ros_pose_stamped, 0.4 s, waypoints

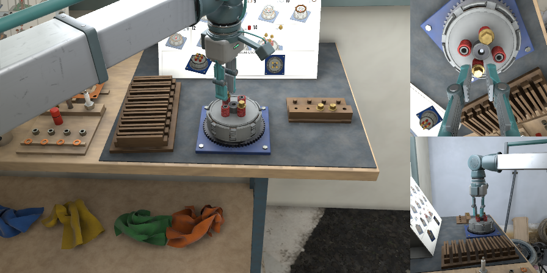R 678 -488 102, 0 0 -100, -86 51 0, 20. Base. Camera -12 -528 581, 74 10 -66, 9 -99 -5
pose: {position: {x: 0.6780, y: -0.4883, z: 0.1020}, orientation: {x: 0.496, y: -0.868, z: -0.001, w: 0.001}}
gripper: {position: 0.0201}
base: {forward: 0.0000, left: 0.0000, turn_left: 0.000}

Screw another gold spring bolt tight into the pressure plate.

pose: {position: {x: 0.6782, y: -0.4882, z: 0.1020}, orientation: {x: 0.867, y: -0.498, z: -0.001, w: 0.001}}
base: {forward: -0.0001, left: 0.0000, turn_left: 0.000}
